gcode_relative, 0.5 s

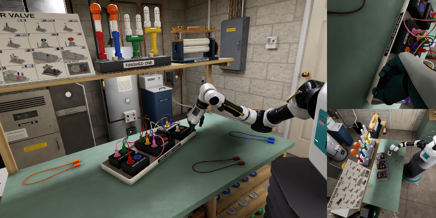R 436 -442 105, -3 -55 -83, 68 60 -42, 16, tips 15 25 124, 15 68 126, 7 44 74, -10 40 66, -22 40 59. Base. Camera 382 512 547, 23 -92 -32, -97 -23 -6

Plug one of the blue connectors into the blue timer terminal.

G91 G1 X0.0 Y-0.3 Z-0.2 A0.0 B0.0 C0.0 S15.8
M100 (base) -59.7 -59.2 0.2
